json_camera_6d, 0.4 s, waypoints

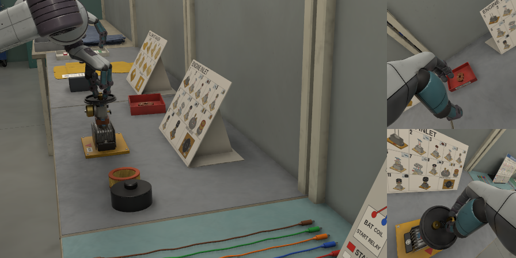R -320 -122 1752, 3 94 34, 89 13 -44, 3, tips 21 43 153, 24 76 155, 9 56 79. L -437 -352 2128, 2 95 32, -96 10 -24, 80, tips 21 -8 153, 34 -108 155, 9 -108 154. Base. Camera 628, -3 -95 -31
{"right": {"position": [-0.320, -0.122, 1.752], "rotation": [0.457, -0.312, 0.833, 0.889, 0.131, -0.439], "gripper": 0.003, "thumb": [0.021, 0.043, 0.153], "index": [0.024, 0.076, 0.155], "middle": [0.009, 0.056, 0.079]}, "left": {"position": [-0.437, -0.352, 2.128], "rotation": [0.262, 0.302, -0.917, -0.965, 0.104, -0.242], "gripper": 0.080, "thumb": [0.021, -0.008, 0.153], "index": [0.034, -0.108, 0.155], "middle": [0.009, -0.108, 0.154]}, "base": [0.000, 0.000, 0.000]}

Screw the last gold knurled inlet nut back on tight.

{"right": {"position": [-0.320, -0.122, 1.752], "rotation": [0.969, -0.108, 0.224, 0.246, 0.289, -0.925], "gripper": 0.000, "thumb": [0.023, 0.056, 0.149], "index": [0.026, 0.062, 0.151], "middle": [0.009, 0.056, 0.079]}, "left": {"position": [-0.437, -0.352, 2.128], "rotation": [0.262, 0.300, -0.917, -0.965, 0.105, -0.241], "gripper": 0.080, "thumb": [0.021, -0.008, 0.153], "index": [0.034, -0.108, 0.154], "middle": [0.009, -0.108, 0.154]}, "base": [0.000, 0.000, 0.000]}
